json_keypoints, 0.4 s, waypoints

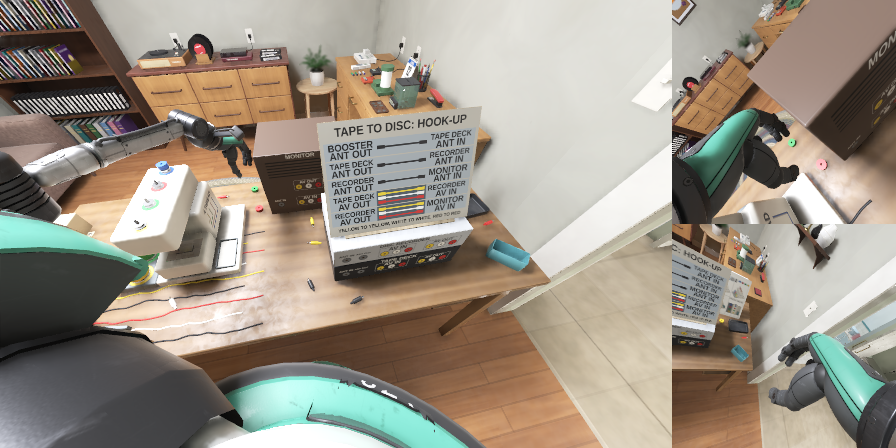R 314 -398 544, 14 0 -99, 99 0 14, 44, tips 16 17 125, 24 76 125, 6 76 125, -10 40 66, -21 39 59. L 556 524 202, 0 -1 -100, -98 -20 0, 47, tips 15 -16 124, 24 -78 125, 6 -78 125, -10 -40 66, -21 -39 59. Base. Head 20 48. Camera 93 27 644, 59 23 -77, 34 -94 -2
{"right": {"points": [297.4, -397.3, 663.1, 282.8, -398.0, 539.9, 345.7, -397.7, 548.8], "thumb": [15.5, 17.5, 124.5], "index": [24.2, 76.2, 125.2], "middle": [6.5, 76.0, 124.7], "ring": [-10.2, 40.4, 66.1], "little": [-21.1, 39.1, 59.3]}, "left": {"points": [555.1, 525.9, 322.5, 522.7, 517.7, 202.4, 588.4, 531.0, 202.5], "thumb": [15.0, -16.0, 124.1], "index": [23.9, -77.8, 125.3], "middle": [6.4, -78.1, 125.0], "ring": [-9.8, -39.9, 65.9], "little": [-21.2, -39.3, 59.3]}, "base": [0.0, 0.0, 0.000], "head": [0.349, 0.838]}

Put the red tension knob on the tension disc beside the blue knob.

{"right": {"points": [297.5, -397.4, 663.1, 282.6, -398.1, 539.8, 346.0, -397.8, 548.8], "thumb": [15.5, 17.3, 124.5], "index": [24.2, 76.3, 125.2], "middle": [6.4, 75.5, 124.7], "ring": [-10.3, 40.5, 65.4], "little": [-20.6, 38.9, 59.1]}, "left": {"points": [555.3, 525.1, 172.5, 523.4, 517.1, 52.4, 588.9, 530.4, 52.7], "thumb": [15.1, -16.2, 124.2], "index": [23.9, -77.9, 125.3], "ring": [-9.8, -39.8, 65.1], "little": [-21.0, -39.4, 59.3]}}
